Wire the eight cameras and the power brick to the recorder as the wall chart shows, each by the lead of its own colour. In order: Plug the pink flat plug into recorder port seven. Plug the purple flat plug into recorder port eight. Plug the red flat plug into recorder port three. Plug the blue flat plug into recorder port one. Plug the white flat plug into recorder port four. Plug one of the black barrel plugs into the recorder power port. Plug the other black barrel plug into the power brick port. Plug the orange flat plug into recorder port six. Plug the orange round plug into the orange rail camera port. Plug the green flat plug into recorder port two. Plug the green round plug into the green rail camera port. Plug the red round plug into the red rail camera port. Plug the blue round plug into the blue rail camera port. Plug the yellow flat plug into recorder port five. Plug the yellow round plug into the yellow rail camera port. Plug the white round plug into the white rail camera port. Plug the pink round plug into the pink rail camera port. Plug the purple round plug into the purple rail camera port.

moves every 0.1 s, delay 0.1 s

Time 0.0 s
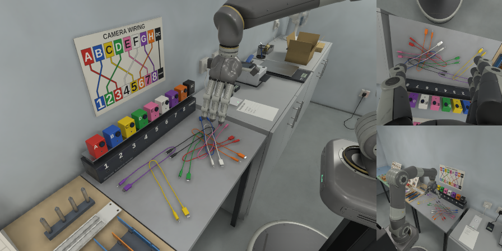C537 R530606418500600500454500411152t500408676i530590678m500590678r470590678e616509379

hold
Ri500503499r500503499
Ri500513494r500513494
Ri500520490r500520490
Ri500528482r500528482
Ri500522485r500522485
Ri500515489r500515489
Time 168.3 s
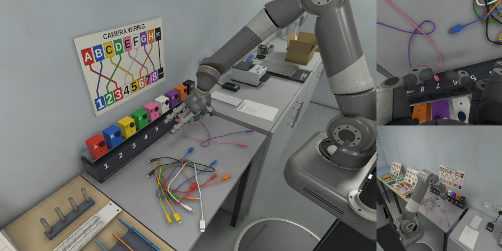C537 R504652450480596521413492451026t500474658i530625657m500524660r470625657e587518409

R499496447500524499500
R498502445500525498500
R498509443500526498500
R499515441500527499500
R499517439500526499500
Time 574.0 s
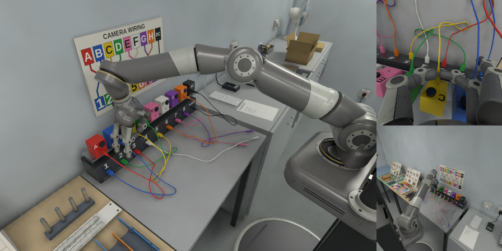C537 R449644420513598516451520416002t500485658i530594676m500510661r470594676e538565403

hold
R497500504
hold
hold
R499500502
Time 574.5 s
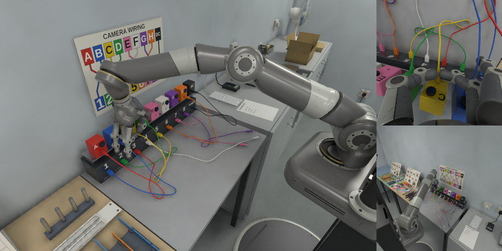C537 R449644421512598517452520415002t500485658i530594676m500510661r470594677e538565403

R501500501t500513492m500479486
Rt500505498m500492496
Rt500499500m500501500
Rt500498500m500502500
Rt500496500m500504500
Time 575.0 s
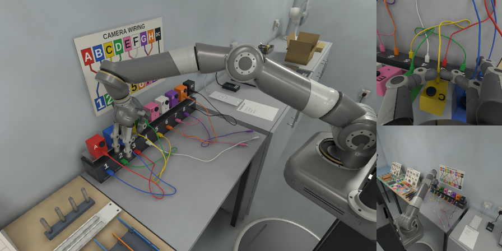C537 R449644420512598517451521415003t500484658i530594676m500511661r470594676e538564404

Rt500495500m500504500
Rt500495500i500514493m500509500r500516492
Rt500497499i500520489m500506499r500516491
Rr500527482
Ri500518488r500523483
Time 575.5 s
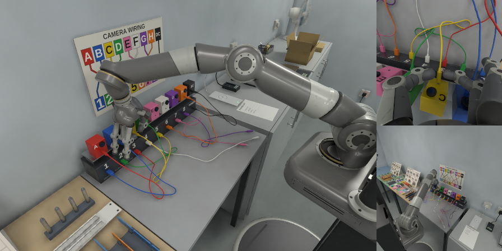C537 R449644421513598517451521415016t500479658i530611667m500519660r470610668e538564404

R499500500499502500500r500520484
R501499500498502505500i500509493r500516485
R502498500497501511500t500500501r500511488
R504497499496501515500i500502498r500509490e531464526
R504497496496501517500i500503497e535464527
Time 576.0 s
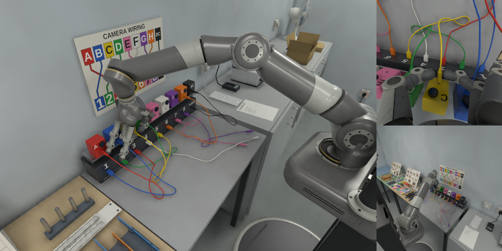C537 R450645421499599514448511416017t500479658i530622660m500519660r470629653e547553411

R504497494495500519500r500508491e537465523
R505498495495500519500r500495505e536469520
R505500497496500515500r500491510
R505503497r500491510
R504505497
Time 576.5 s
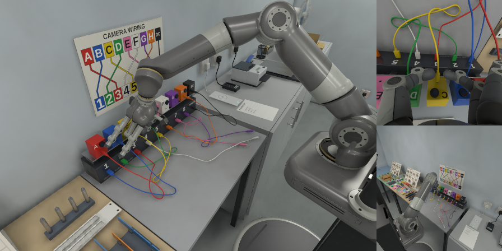C537 R451644418473596508447492416017t500479658i530622659m500519660r470628654e561540419

hold
R501500501
Rt500504500i500503497m500496500
Rt500505500m500495500
Rm500495500
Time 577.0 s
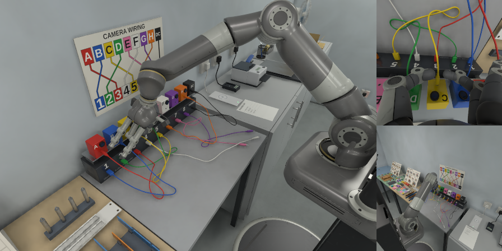C537 R452645418473596507447491416012t500481658i530622660m500517660r470623659e562540419

Rt500504500i500503497m500495500
Rt500504500m500495500
Rt500504500m500495500
Rt500504500m500495500
Rt500504499m500495500
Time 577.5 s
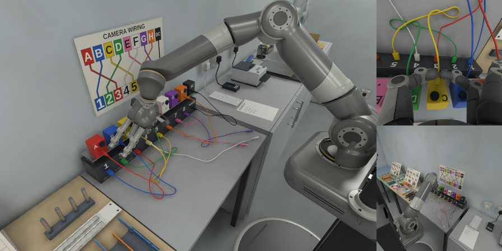C537 R452645418473596507447491416000t500486659i530621660m500510660r470623659e562540419

Rt500505499m500495500
R500498500t500500499m500494499
R499497501t500506496i500502498m500491494r500500499
R498498501t500512492i500499501m500482488r500497503
R497499502t500518488i500495504m500475481r500493506
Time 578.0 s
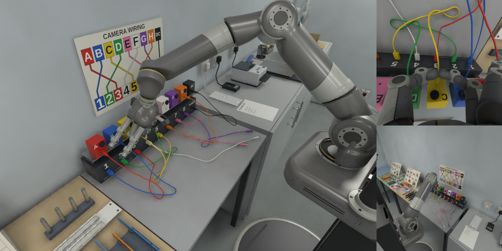C537 R452644418473596507447491416000t500487659i530620661m500508661r470620661e562540419

R496500503t500519487i500493506m500473479r500492506
R495499504500499501500i500492506r500491506
R494499505500498501500i500493505r500493505
R493499507i500495504r500492505
R492499508501498500500r500492505
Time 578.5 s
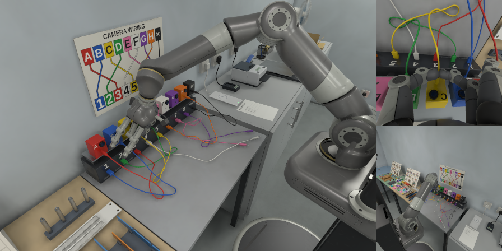C537 R451644418473596506448491415000t500487659i530608670m500508661r470610669e561541420

R492499508501497500500
R492499507i500500499r500494503
R491499508i500499500r500495503
R491499508501499501500i500497502r500495502
Ri500493504r500496502
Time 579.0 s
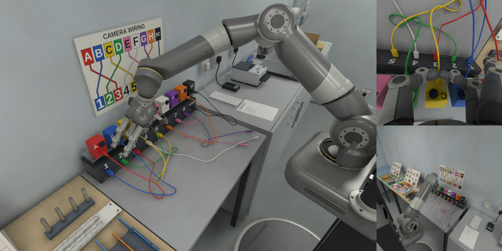C537 R450644419473596506451492413000t500488659i530607670m500508661r470600674e560543420

hold
Ri500497501r500497501
R491499509i500498501r500497501
R490499510i500497501
R489499511
hold
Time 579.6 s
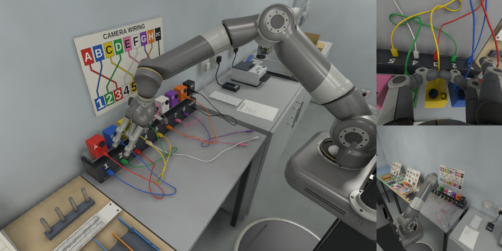C537 R450644419474596506451492413000t500488659i530598675m500508661r470595676e560543420

Ri500496502
hold
hold
R487498512
R486498513
hold
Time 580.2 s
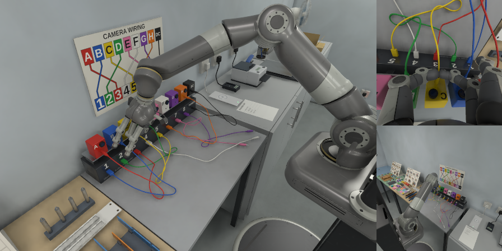C537 R450644419474596506451492413000t500488659i530595677m500508661r470595676e559543420

hold
hold
R492497508501501502500t500516489i500503498m500475482r500503499
R496496505501502502500t500506494i500514492m500489491r500514493
R499497503501502501500t500494498i500517491m500506498r500524486
R501497501500502501500t500490499i500522487m500513499r500522486
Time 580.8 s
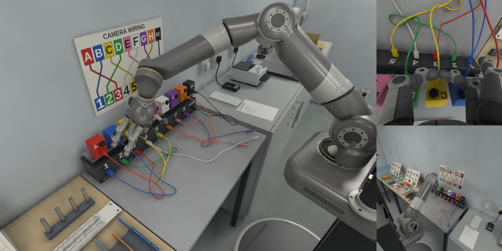C537 R450644419473596507449492415000t500487658i530605671m500508660r470607670e561541420

R501497501t500489500i500518487m500514500r500518486
R502497499r500508493
R502492498t500497501i500508493m500504501r500505496
R503487497500501500500t500499500r500505496
R505483496i500502498m500499500
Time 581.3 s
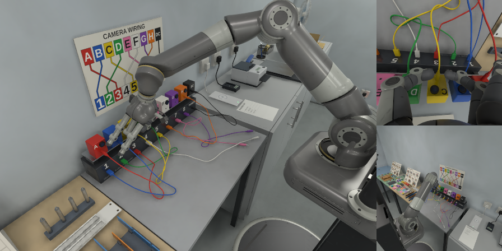C537 R451640418472596507447491415021t500477658i530624657m500522660r470623658e563539419

R506482497m500499500r500502498
R504488498
hold
Rt500501500
hold
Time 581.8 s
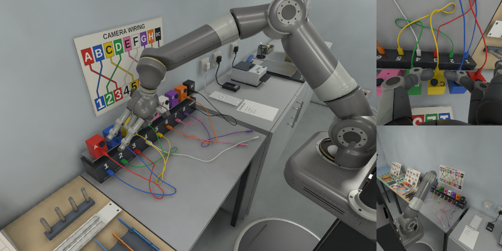C537 R452635417472596507447491416020t500477658i530625657m500521660r470623659e565536417

hold
R504500502500501500500t500499500
R508501503500502499500t500499500
R516502505500504499500
R525503508500508500500
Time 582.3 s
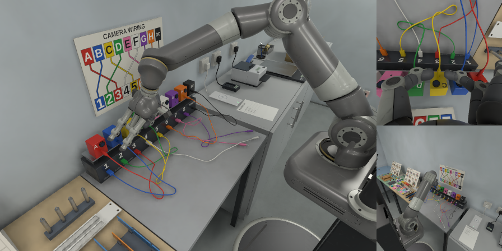C537 R456636418473596508444491417021t500477658i530625657m500521660r470623659e567534417

R540504512500514499500
R551505514500519498500
R556506516499523498500
R557507517499526498500
R557507517499528498500e526483487
